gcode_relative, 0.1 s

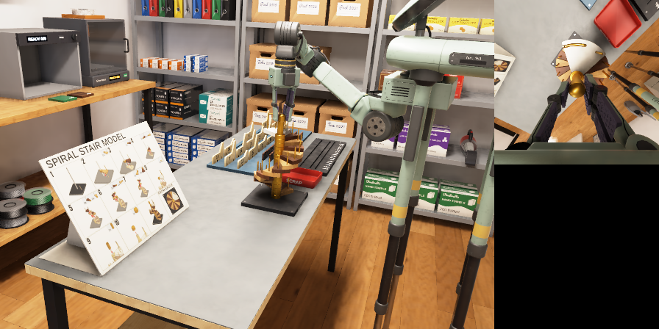R 480 301 296, 0 0 -100, -67 -74 0, 26. Base. Camera -67 1512 604, 45 -83 -34, -87 -49 4

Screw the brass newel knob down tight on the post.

G91 G1 X0.0 Y0.0 Z0.0 A0.0 B0.0 C-1.5 S0.2
